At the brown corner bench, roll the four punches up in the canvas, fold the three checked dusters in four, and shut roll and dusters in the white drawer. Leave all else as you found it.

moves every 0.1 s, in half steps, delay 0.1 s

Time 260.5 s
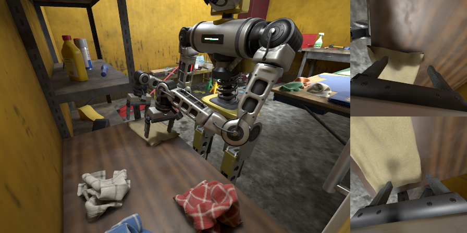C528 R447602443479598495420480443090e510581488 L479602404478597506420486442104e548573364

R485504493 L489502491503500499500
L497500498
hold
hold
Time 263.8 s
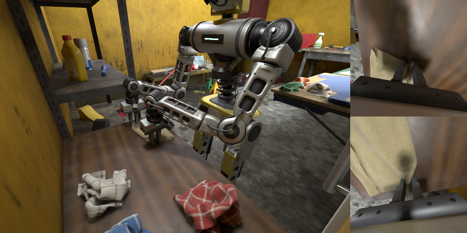C528 R443611443492600503418495442017e502580482 L476611401492599513419501441022e544572365

R502500501500500500495 L495500497500500500494
R502500501500500500495 L497500498500500500494
L497500498
hold
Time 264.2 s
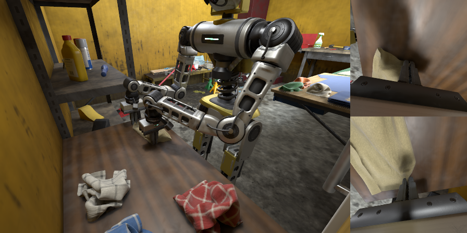C528 R443611443492600503419495442004e502580482 L475611400492599513419501441004e544571364

hold
R500502500
hold
hold
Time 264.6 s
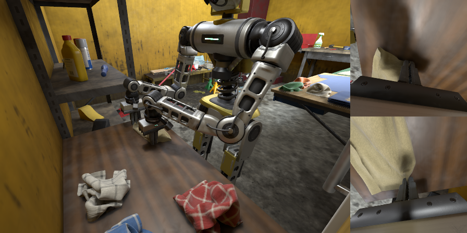C528 R443611443492600503419495442004e502580482 L474611400492599513419501441004e543571364

hold
hold
hold
hold
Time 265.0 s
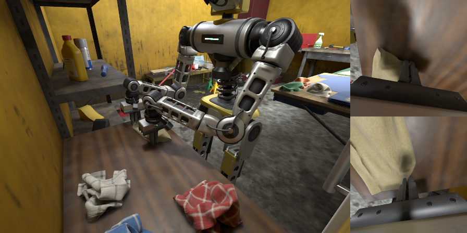C528 R443611443492600503419495442004e502580482 L474611400492599513419501441004e543571364

hold
hold
hold
hold
R500502500500500500504 L500500500500500500504
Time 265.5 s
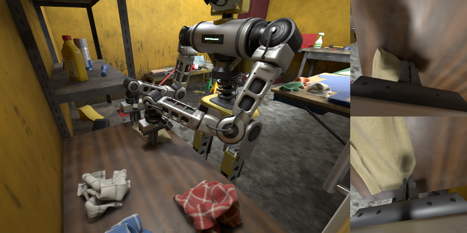C528 R443611443492600503419495442004e502580482 L474611400492599513419501441004e543571364

hold
R500502500500500500495 L500500500500500500495
hold
hold
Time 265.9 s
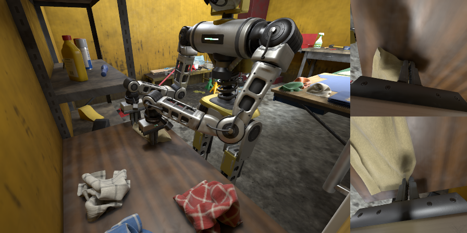C528 R443611443492600503418495442006e502580482 L474611400492599513419501441003e543571364

hold
hold
hold
hold
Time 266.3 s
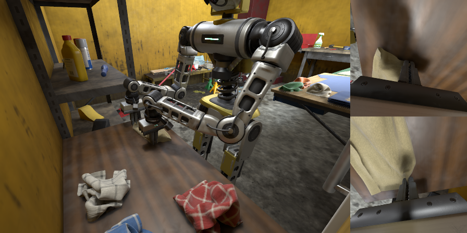C528 R443611443492600503419495442003e502580482 L474611400492599513419501441003e543571364

hold
hold
hold
hold
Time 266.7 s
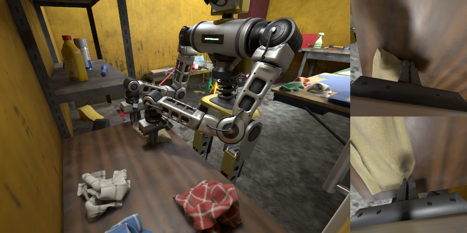C528 R443611443491600503419495442003e502580482 L474611400492599513419501441003e543571364

hold
hold
R502500501500500500500e498500508 L499498502
R502498501499500502500 L497494501499500502500
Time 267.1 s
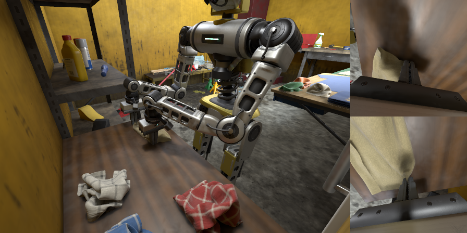C528 R443610443491600503419495442003e502580482 L474611400492599513419501441003e543571364

R501494498497500505500 L497490501498500503500
R500488496496500507500 L497490501497498505500
R499486494496500507500 L497488501497498505500
R499488494496500507500 L497488501497500505500
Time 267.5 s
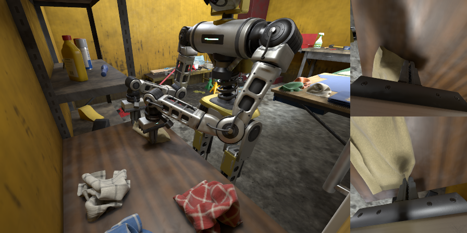C528 R443609442488599501419490442003e503580484 L474609401489599511419498441003e543571364

R500488496496500507500 L497488501497500505500
R502488497496500507500 L496486502497500505500
R500486496496500507500 L496486502497500505500
R499486497494500506500 L497486501497500505500
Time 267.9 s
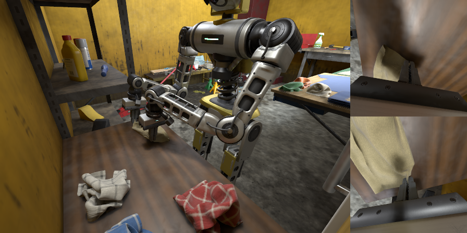C528 R443606441482598497419484443003e505581485 L473606401485598509420493441003e543571364

R499488497494500506500 L497490501
R499492497 L497492501498500503500
hold
hold
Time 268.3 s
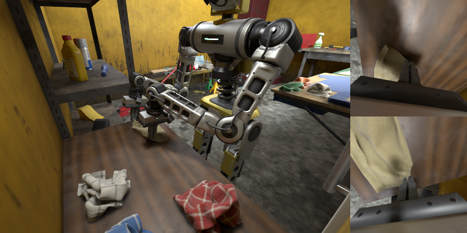C528 R443604441480598495420480443003e505581485 L473604401483598507420490441003e543571364

hold
hold
hold
hold
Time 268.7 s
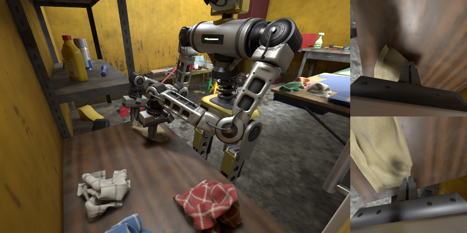C528 R443604441480598495420480443003e505581485 L473604401483598507420490441003e543571364

R498496496499500502500 L498496496499498502500
R495490492498500503500 L495492492498498503500
R491486488497500505500 L491486488497500505500
R491484485497498505500 L487482483496500507500
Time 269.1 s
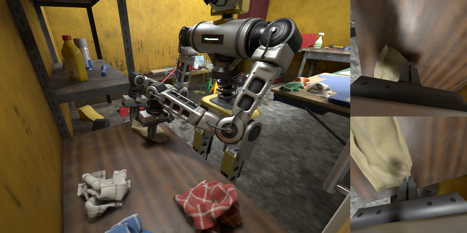C528 R443603440478597494420479444003e505581484 L472603400481598506420488441003e543571364

R489482484497498505500 L485482482496500507500
R487480483497500505500 L486482484496498507500
R489482484497500505500 L486482484496498507500
R489482484497500505500 L487482483496500507500
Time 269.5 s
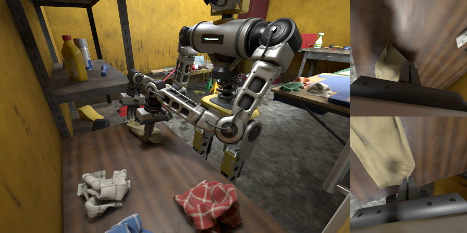C528 R440599436474596491422474444003e502580481 L468599396476597502422482441003e541569361

R489482484496500507500 L487482483498500508500
R489482484497500505500 L486482484498500508500
R490484487497500505500 L490484487497500505500
R492490490 L494490491498498503500
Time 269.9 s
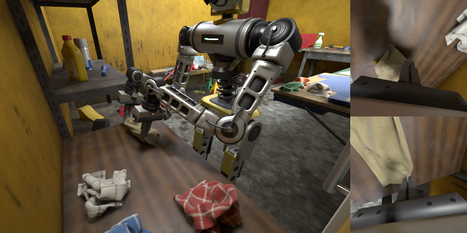C528 R437595432470595489423470444003e500580479 L466595392471596500423477441003e541568359

L496496495498498503500
hold
hold
hold
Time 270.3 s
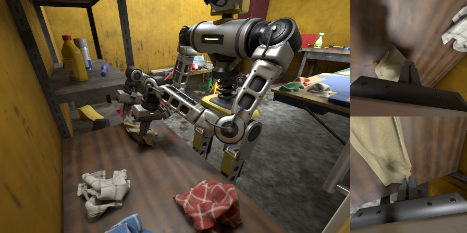C528 R437595432470595489423469444003e500580478 L465594392470595499423475441003e540568359

hold
hold
hold
hold
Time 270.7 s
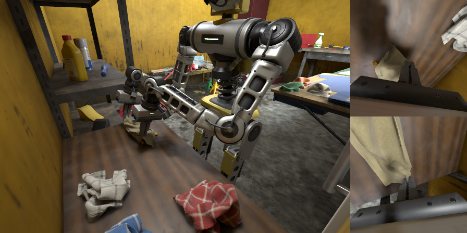C528 R437595432470595489423469444003e500580478 L465595392470595499423475441003e540568359

hold
R500498500
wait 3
R498498499 L498498499
R495496497499500502500 L495496497
R493494496 L491494495499500502500
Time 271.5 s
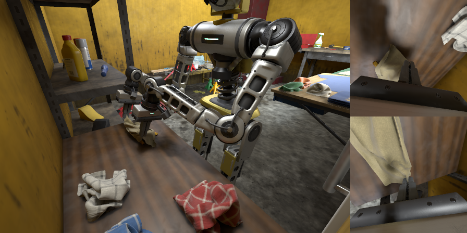C528 R437594432470595489423469444003e500580478 L465594392470595499423475441003e540568359

R493494493498500503500 L490494494498502503500
R491492492 L490492494498502503500
R490490494498500503500 L491492492496500502500
R490490494 L490490494496498502500
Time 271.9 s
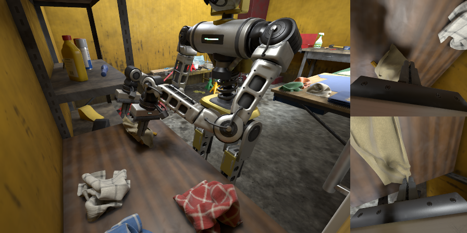C528 R435593430468594488423467445003e499579477 L463593391468595498423473442003e539567359

R491490492498500503500 L490490494498500503500
R491490492 L490490494498500503500
R491490492498500503500 L489490491498500503500
R490488494 L490490494498500503500
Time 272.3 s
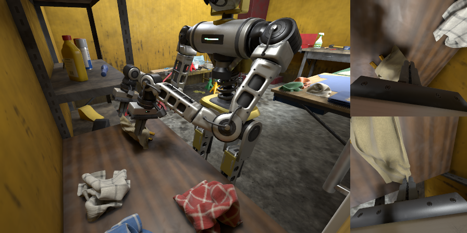C528 R433591428466593487424465445003e497579476 L460591389466594496424470442003e537565358

R490486494498498503500 L490490494498500503500
R491488492 L490488494497500505500
R491488492498500503500 L489486491497500505500
R491486492495500504500 L489486491497500505500
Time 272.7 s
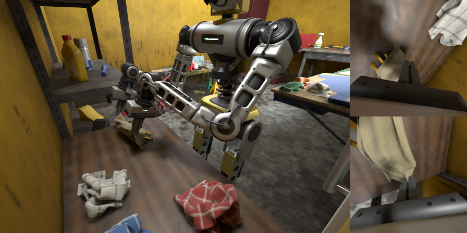C528 R431589427465592486425463445003e495578475 L458589388464593495425467442003e537565358

R491484492495500504500 L488486493497500505500
R491484492497500505500 L490486494497500505500
R491484492497500505500e490496501 L491484492497500505500
R491484492497500505500 L489482491496498507500
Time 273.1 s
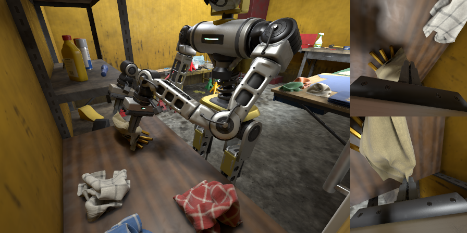C528 R428585425461591483427459446003e493577473 L456585386460591492427463443003e535563356

R491482492497500505500 L489482491496498507500
R491482492497500505500 L490482494497500505500
R491480492497500505500 L489482491497500505500
R491480492497500505500 L489480491496500507500
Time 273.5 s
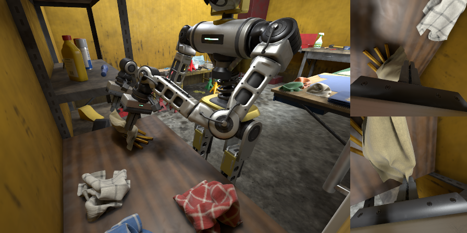C528 R426582424458589481428455447003e492577473 L454582384456589490429459444003e534562356

R491480492496500507500 L490478489496500507500
R491478492496500507500 L492478490497500505500
R491478492497500505500 L491480492497500505500
R493482493498500503500 L493484493497498505500
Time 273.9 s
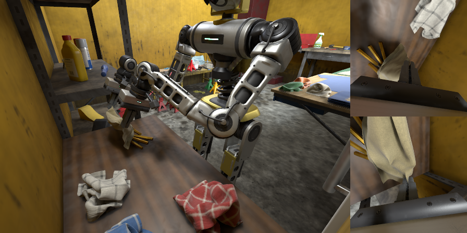C528 R424577422455587479430451448003e490576471 L451577382452587487430454445003e533560355

R494488494498500503500 L494488494
L497494498499500502500
L498498499
R500498500
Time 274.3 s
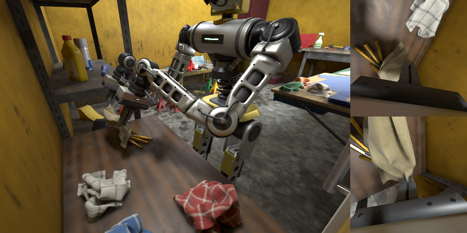C528 R423575421453585478431448449003e489575470 L450574381450586486432451445003e532559354

hold
hold
hold
hold
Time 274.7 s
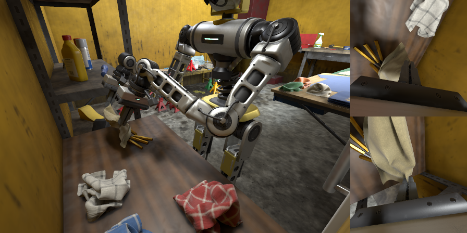C528 R423574421453585478431448449003e489575470 L450574381450586486432451445003e532559354

hold
hold
hold
hold
R495508497 L495506497
